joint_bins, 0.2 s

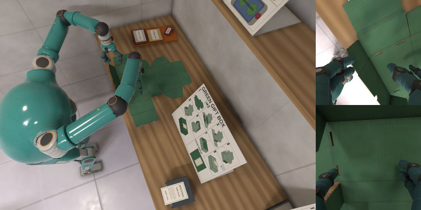R joints 134 26 -91 63 111 -86 -27, 559 63 906, 0 -2 -100, 0 100 -2, 113, tips 0 -66 146, 12 64 147, -12 64 147. L joints 107 88 -57 116 -73 91 27, 463 244 959, 8 -13 -99, 86 -49 13, 60, tips 0 44 146, 12 -33 147, -12 -33 147. Torso joints 366. Base. Camera 399 -648 1979, 19 44 -88, 94 -35 3

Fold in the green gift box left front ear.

122 126 126 130 123 133 131 227 128 129 128 128 128 128 128 128 128 114 147 127 152 125 109 159 90 128 122 128 128 128 128 128 128 128 128 128 128 128
